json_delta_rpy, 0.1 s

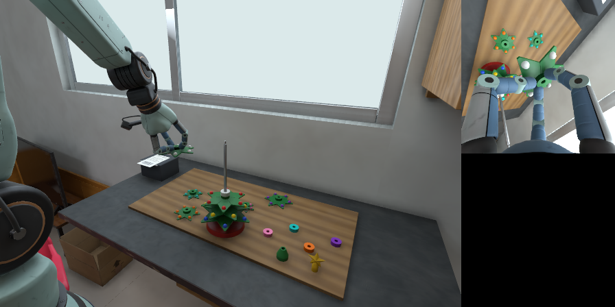R 404 127 233, 48 8 -87, 86 16 49, 19, tips 0 -12 132, 20 9 147, -16 10 147. Base. Camera -35 -435 482, 73 58 -36, 62 -78 0

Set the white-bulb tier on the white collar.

{"arm": {"position": {"x": 1.0, "y": -10.9, "z": 9.7}, "rotation": {"roll": -0.3, "pitch": -0.3, "yaw": 1.7}, "grip": 0.03}}
